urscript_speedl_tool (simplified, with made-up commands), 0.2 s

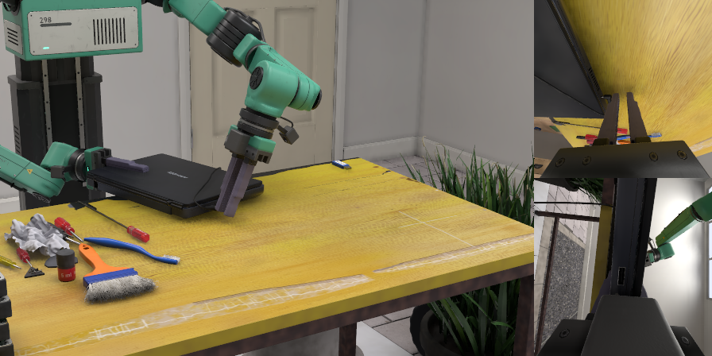R -242 494 1605, 82 -1 -57, -1 -100 1, 27. L -67 485 1407, -34 93 -14, 67 13 -73, 13. Camera 1230, 0 29 96, 100 -1 0

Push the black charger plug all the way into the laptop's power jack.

right: speedl(in_tool([0.000, 0.000, 0.000, 0.00, 0.00, 0.00]), a=5)
right: rq_move(255)
left: speedl(in_tool([-0.003, 0.003, 0.016, 0.00, 0.00, 0.00]), a=5)
left: rq_move(213)
